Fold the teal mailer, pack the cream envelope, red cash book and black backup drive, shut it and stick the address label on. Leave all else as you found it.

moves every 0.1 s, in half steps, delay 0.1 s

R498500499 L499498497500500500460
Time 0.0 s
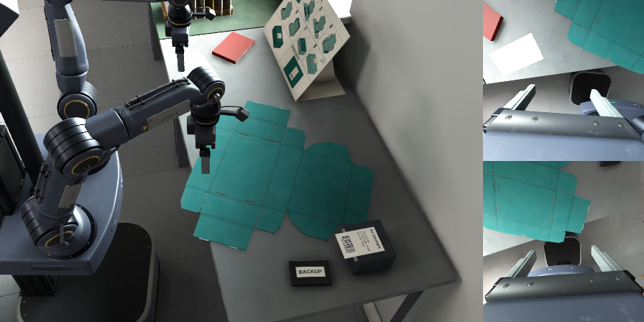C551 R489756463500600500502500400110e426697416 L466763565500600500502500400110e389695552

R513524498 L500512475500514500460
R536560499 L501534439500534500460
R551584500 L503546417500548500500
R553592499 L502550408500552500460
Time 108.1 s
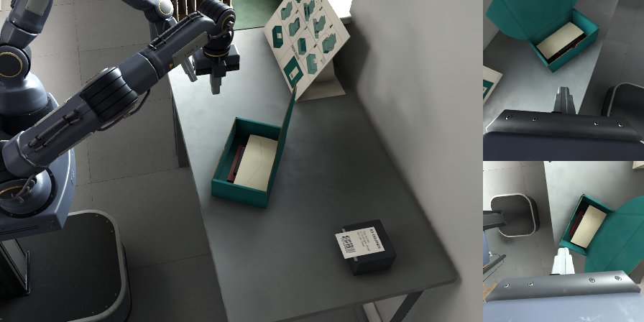C551 R493738501500600500597500526000e440688444 L475776554544580458416520449000e391677569

L472492533530546504500
L475492532530544506500
L475492532530544510500
L475492532530542512500
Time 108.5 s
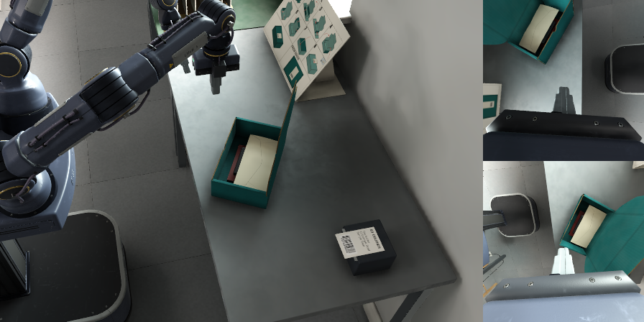C551 R493738501500600500597500526000e440688444 L470774561528590465404524485000e390676567

L475492532529544514500
L474492533530542517500
L475494530528538516500
L483494518516524510500e514502484
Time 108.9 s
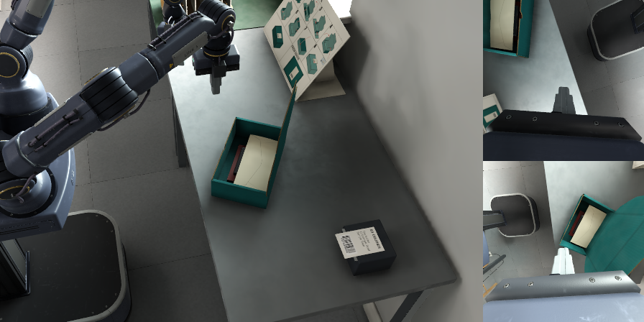C551 R493738501500600500597500526000e440688444 L464772569508598481403512521000e393676563

hold
R498498499 L498500499502500501500
hold
L499498497500500500500
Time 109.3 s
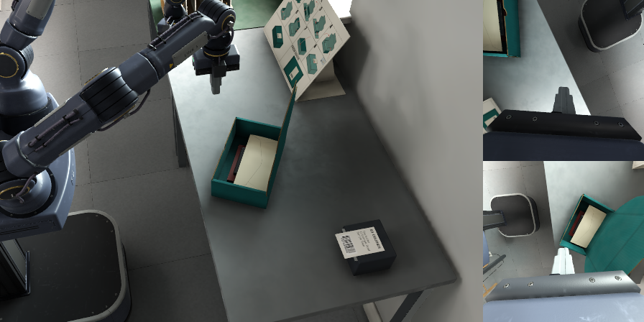C551 R493738501500600500597500526000e440688444 L463772570504599485405508529000e394676561

hold
hold
L499498497
R497498497 L497498495
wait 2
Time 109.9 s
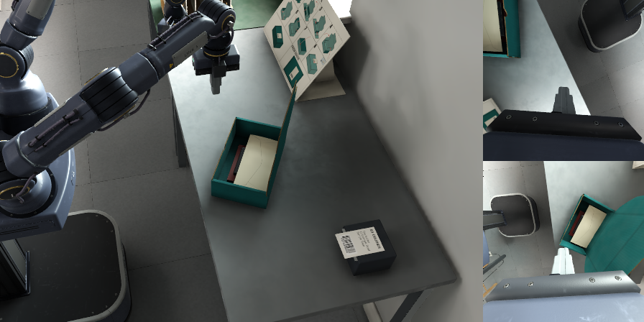C551 R493738501500600500597500526000e440688444 L463772570504599485405508529000e394676561

hold
B502502498
B507508490
L500500500 B515516480
B523523470
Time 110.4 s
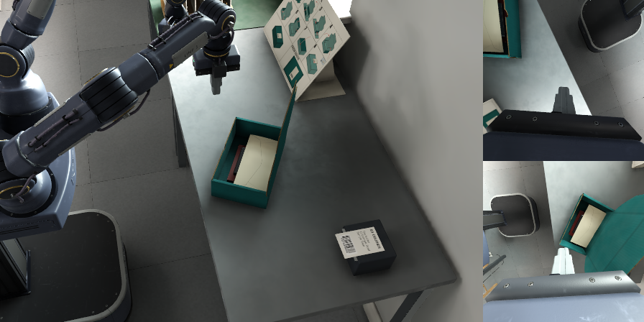C551 R494737500500600500597500525000e441688444 L465772570504599485405508530000e396675562

B530530460
B536536453
B541541446
B545543442
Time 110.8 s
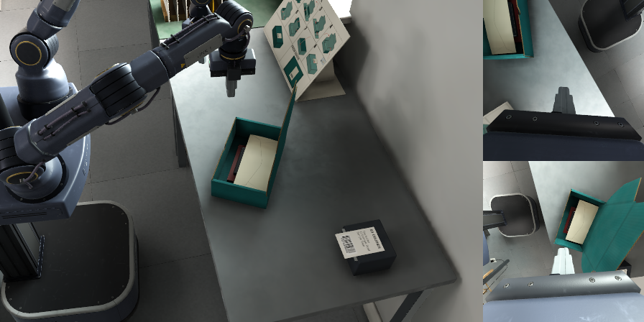C551 R505738499500600500599500513000e446688449 L484772571502599485409508540000e415676571

B548546438
B547545439
B546544440
R494498498 B543541444
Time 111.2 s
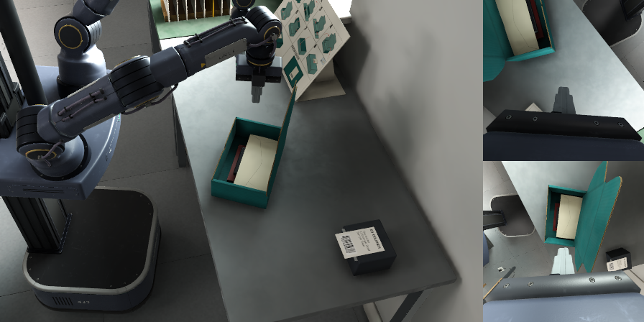C551 R522738494500600500600500495000e454688455 L514772568499599484418508556000e446676581

B539539449
B533533456
B527527464
B519520474
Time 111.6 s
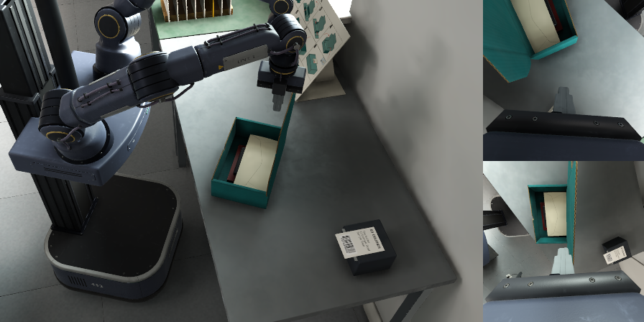C551 R535738487500600500598500480000e461688459 L539772562497599485427508568000e473675585

B510511486
hold
hold
hold
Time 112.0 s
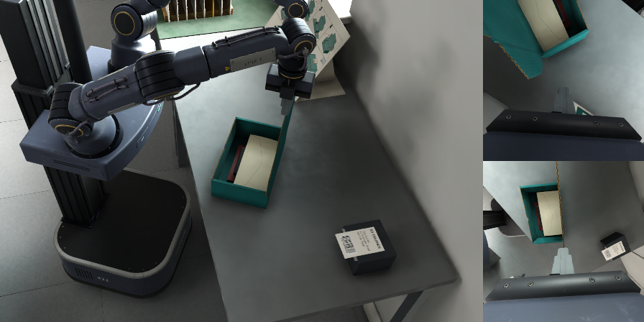C551 R539738484500600500597500475000e464687459 L546772559496599485431508572000e482675585

hold
R499522497
R495540496500502500500
R495538496
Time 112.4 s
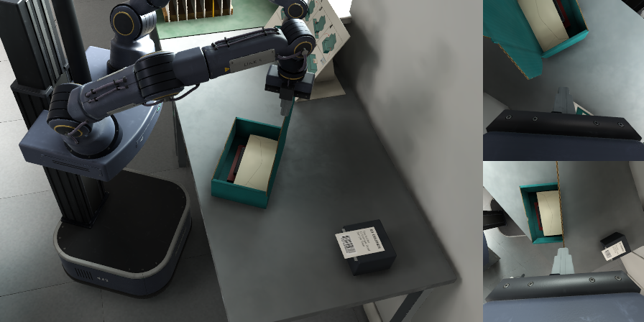C551 R538740484500600500597500475000e464688459 L546772559496599485431508572000e482676585

R496524499
R496510499
R494508500
R478512503
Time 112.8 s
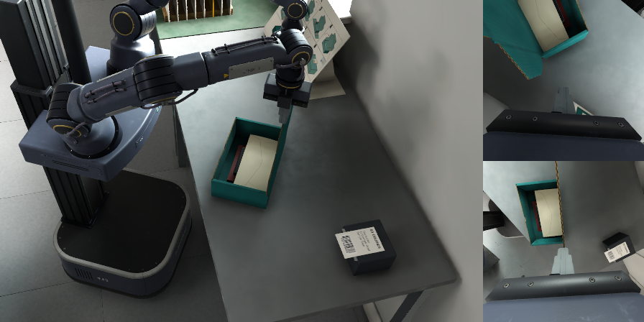C551 R538745483500600500597500474000e464688457 L546772559496599485431508572000e482675585

R459516509 L498498499
R450522511
R453528509
R457538509
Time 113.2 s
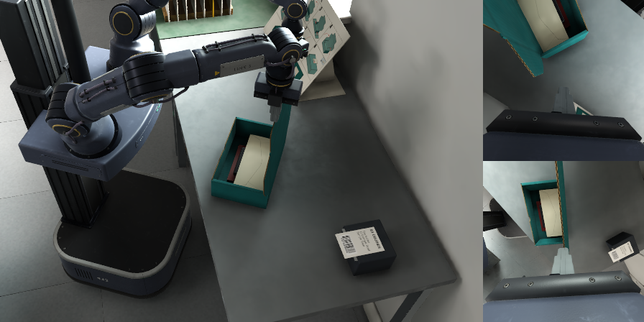C551 R531745485501600500597499474000e459684455 L546772559496599485431508572000e482676585

R459548507
R466558506
R473554506
R479548506
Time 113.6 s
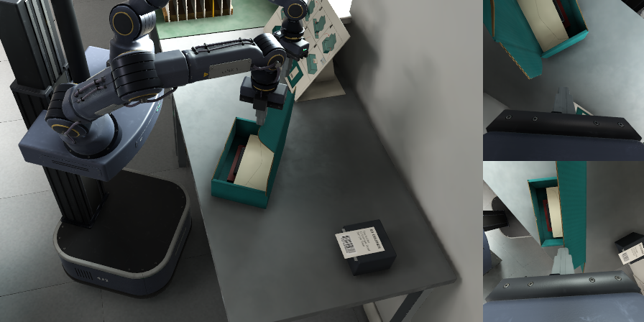C551 R523752487500600500597500474000e454682452 L546772558496599485431508572000e482676585

R484550503
R492552499
R501540498501498498500 L505500497
R506490496503490499500 L539504484
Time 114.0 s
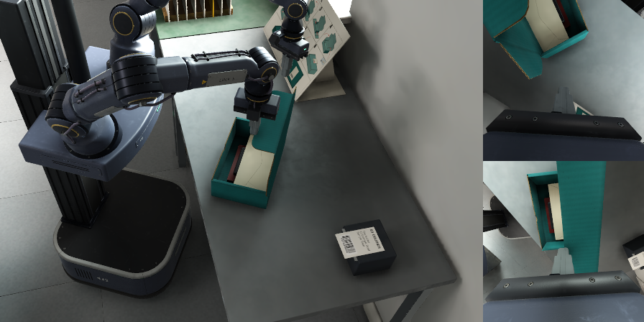C551 R520763488500600500597500474000e455683450 L546772558496599485431508572000e482676585

R510432491505482497500e487494489 L572510467
R511408480506476496500e480490485 L572512444
R508418465506474496500 L547508436500502500500
R507450437506474496500 L522502453
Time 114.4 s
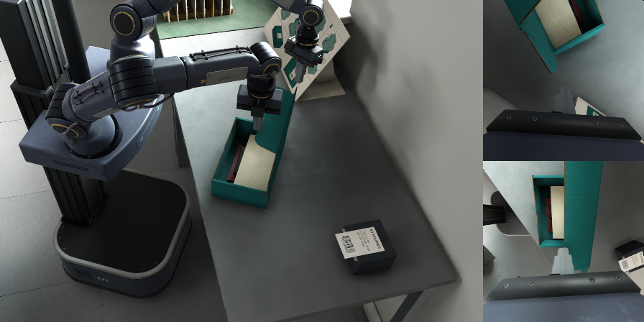C551 R523753486502600503599499486000e452682448 L558774552496599485431508572000e491684579

R508490414506476496500
R510514406505476497500
R515522406505476497500
R524536415505476497500
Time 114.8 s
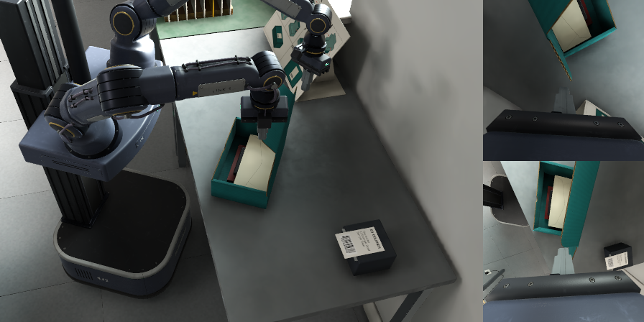C551 R525748469503600508600496504000e448683441 L561774546496599485432508573000e493687575

R533550427506476496500
R539562433506478496500
R539566446506480496500
R526578473503486497500
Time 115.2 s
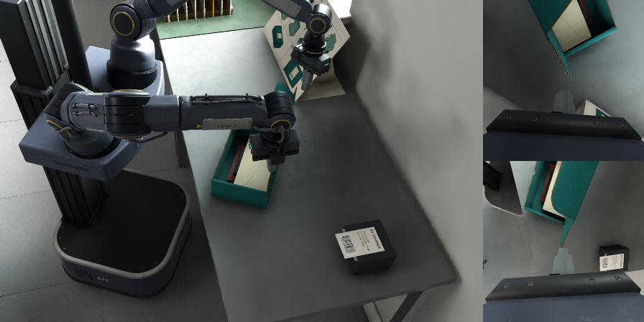C551 R532759452504599514597494522000e452693434 L561774546496599485432508573000e493687575

R510584495501492498500
R501552504e512530489
Re504516493
R497500501
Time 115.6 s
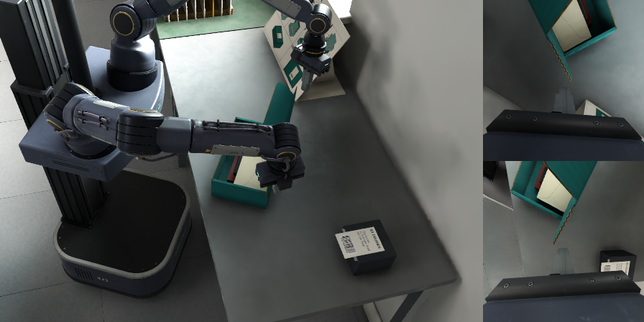C551 R536774448504599516595492529000e456702431 L561774546496599485432508573000e493687575

hold
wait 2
L499498502
hold
L499500502
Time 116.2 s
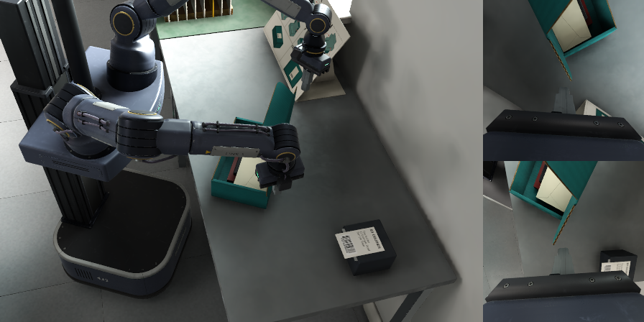C551 R535775448504599515595492529000e456702430 L561774546496599485432508573000e493687575

hold
hold
hold
R486498510 L484498497
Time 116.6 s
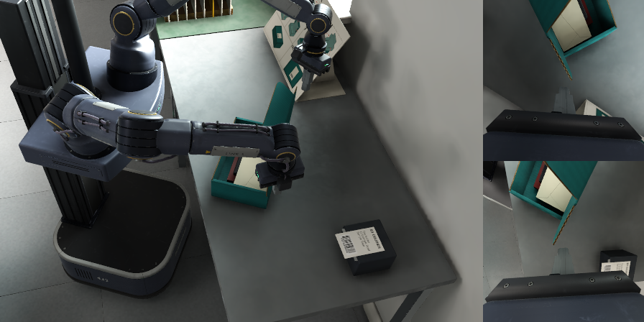C551 R536774449504599515595492529000e456702430 L562775546496599485432508573000e494687575

R473498516 L468498495
R465498516 L462498500
R463500511 L462500506
R465500509 L466500507
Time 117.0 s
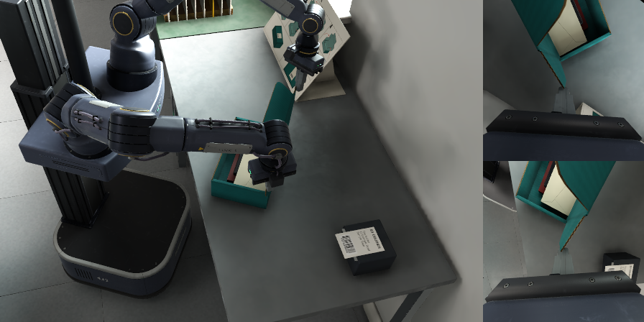C551 R530774451504599515595492529000e453699429 L555775545496599485432508573000e490684576

R466500512500504500500 L466500507500496500500
R472500509501520503500 L470500507501480503500
R478500508502536507500 L477500505502462507500
R482500509501546509500 L480500502501454509500
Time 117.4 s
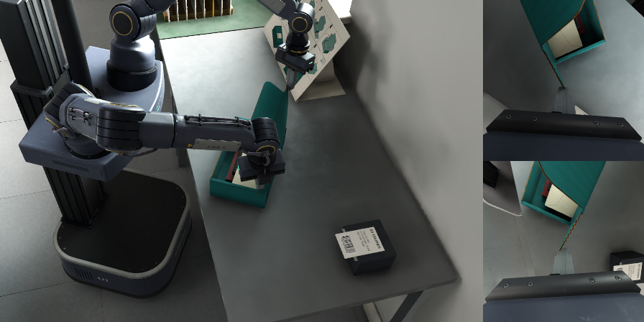C551 R524775453504599515598493518000e448695428 L549775547496599485424507565000e486679578

R483500513501544509500 L479500499501456509500
R476500521505530516500 L468502495505470516500
R468500533508514526500 L460502488506488525500e510512472
R471500543509504530500 L455502478506498532500
